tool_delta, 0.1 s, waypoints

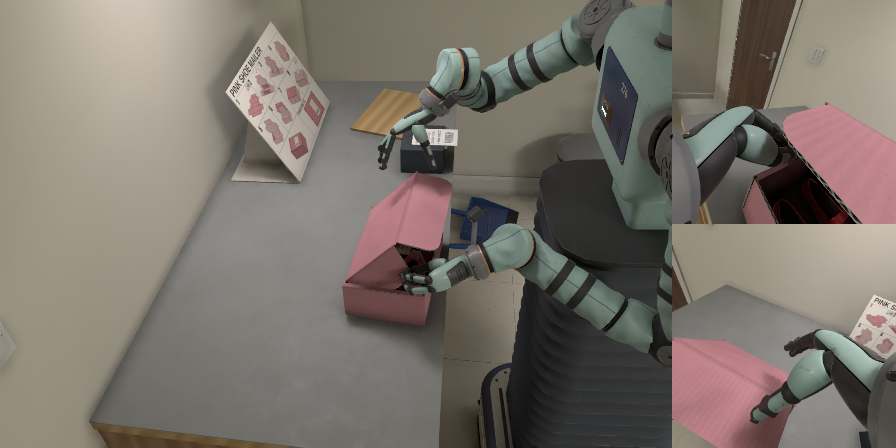R 82 691 984, -2 90 -44, -95 11 28, 81, tips 13 -10 103, 17 89 104, 4 90 105. L 63 808 797, -78 41 48, 53 1 85, 0, tips 13 -32 105, 17 -43 106, 3 -43 103. Base. Camera 937, -5 64 76, 100 8 0

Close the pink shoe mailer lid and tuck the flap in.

R570498567508480487500t500500500i500500500m500500500 L500500500500500500500t502482493i499513494m500501500 B500501500
